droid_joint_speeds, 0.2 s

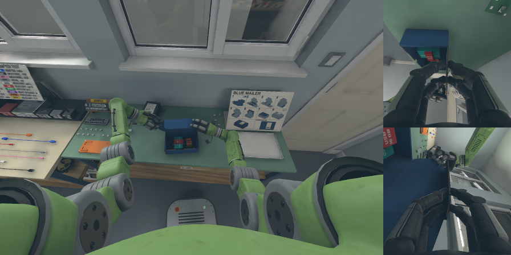R joints 11 3 28 39 132 -98 -100, 570 -41 201, 38 92 14, -34 0 94, 0, tips 19 -3 146, 18 10 148, -18 6 146, -18 -8 146. L joints 17 28 25 38 87 -128 -146, 600 181 163, 0 -68 -73, 100 1 0, 0, tips 18 7 147, 18 -7 147, -18 -7 147, -18 7 146. Torso joints 813. Base. Camera 105 -4 848, 56 -4 -83, -6 -100 0

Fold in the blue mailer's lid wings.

[-0.01, 0.11, -0.12, -0.07, 0.11, -0.07, -0.24, 1.00, 0.000, 0.000, 0.000, 0.000, 0.000, 0.000, 0.000, 0.000, 0.000, 0.000, 0.000, 0.000, 0.00, 0.00, 0.00, 0.00, 0.00, 0.00, 0.00, 1.00, 0.000, 0.000, 0.000, 0.000, 0.000, 0.000, 0.000, 0.000, 0.000, 0.000, 0.000, 0.000, 0.000, 0.000, 0.000, 0.00]
